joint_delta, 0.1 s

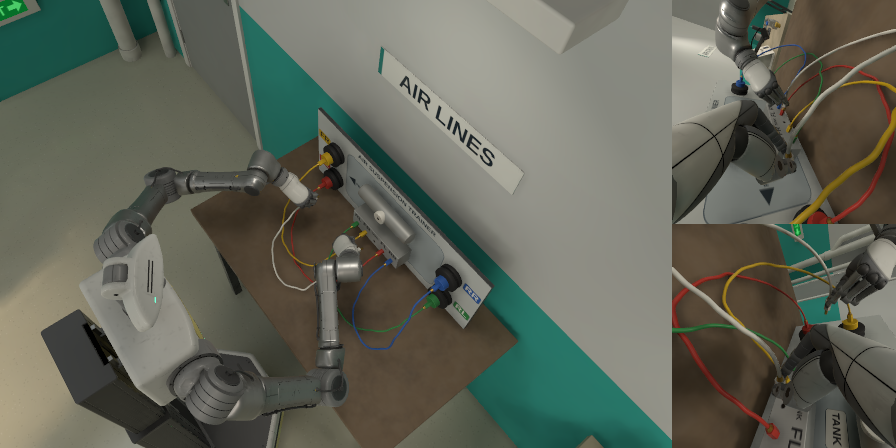R joints 37 20 -40 100 37 -60 -45, 692 -5 892, 59 -1 -80, 2 100 -1, 2, tips 16 36 133, 17 59 136, 7 48 68, -11 46 60. L joints 32 48 -29 115 63 -59 -52, 669 205 966, 59 1 -81, -1 100 0, 2, tips 16 -35 135, 17 -59 136, 7 -49 67, -11 -46 60. Torso joints 760. Base. Camera 131 -603 2493, 31 39 -87, 80 -61 1

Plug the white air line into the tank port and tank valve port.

R531503500431579542437498t507536482i508464480m500500500r500499501 L512487487439551527423498t506458480i509540477m500500500r500501501 B500500500
